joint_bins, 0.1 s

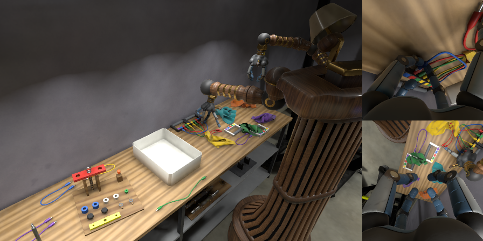R joints 19 106 -78 106 109 -97 82, 547 62 487, 0 -1 -100, 99 13 0, 44, tips 0 -32 178, 31 0 179, 0 31 178, -32 0 179. L joints 35 81 -115 72 82 -81 79, 730 348 28, -17 29 -94, -80 -60 -4, 163, tips 0 148 155, 10 2 175, 0 -34 132, -18 0 181. Torso joints 397. Base. Camera -897 1094 1170, 80 -26 -54, -28 -96 5

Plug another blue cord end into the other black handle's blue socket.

128 128 128 128 128 128 128 57 128 128 128 128 128 128 128 128 128 128 128 128 128 128 128 128 128 128 128 212 128 128 128 128 128 128 128 128 128 128 128 128 128 128 128 128
